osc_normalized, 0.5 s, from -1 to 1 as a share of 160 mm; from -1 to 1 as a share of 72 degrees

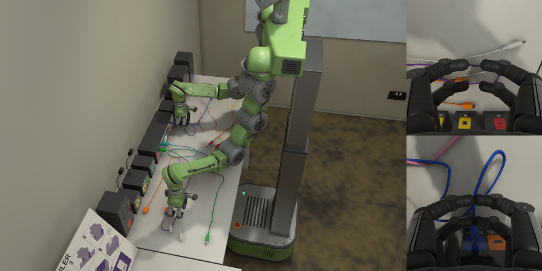R 495 -56 885, -5 0 -100, -1 100 0, 0, tips 19 -7 131, 18 7 132, -18 7 131, -18 -8 131. L 349 526 924, 0 0 -100, 0 100 0, 14, tips 19 15 130, 18 -15 130, -18 -16 130, -18 15 130. Base. Camera -19 1357 2249, 20 -69 -70, -97 -24 -4

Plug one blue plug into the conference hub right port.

[0.042, 0.003, 0.008, 0.000, 0.000, 0.000, 0.99, 0.001, -0.052, 0.047, 0.000, 0.082, 0.079, 0.000, 0.086, 0.072, 0.000, -0.081, 0.072, -0.005, 0.000, 0.002, 0.000, 0.000, 0.000, 0.77, 0.000, 0.000, 0.000, 0.000, 0.000, 0.000, 0.000, 0.000, 0.000, 0.000, 0.000, 0.000, 0.000, 0.000, 0.000]
